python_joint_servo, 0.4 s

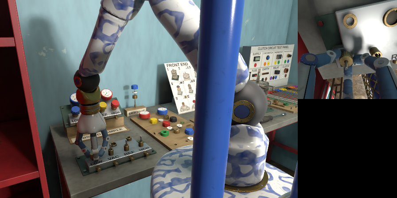R joints -57 31 -11 115 9 35 159, 344 305 33, 1 -1 -100, -49 -87 0, 25, tips 0 -22 146, 8 16 144, -18 12 146. Torso joints 514. Base. Camera -306 328 407, 91 -30 -29, -31 -95 -1
arm.servo_j([-0.988, 0.547, -0.195, 2.000, 0.160, 0.611, 2.769])
arm.gripper.move(0.025)
arm.move_thumb(0.000, -0.022, 0.146)
arm.move_index(0.008, 0.016, 0.144)
arm.move_middle(-0.018, 0.012, 0.146)
torso.move(0.514)
base.move(0.000, 0.000, 0.000)

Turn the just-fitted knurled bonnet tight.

arm.servo_j([-0.989, 0.549, -0.195, 1.999, 0.160, 0.611, 2.769])
arm.gripper.move(0.039)
arm.move_thumb(0.000, -0.028, 0.146)
arm.move_index(0.023, 0.014, 0.146)
arm.move_middle(-0.024, 0.014, 0.146)
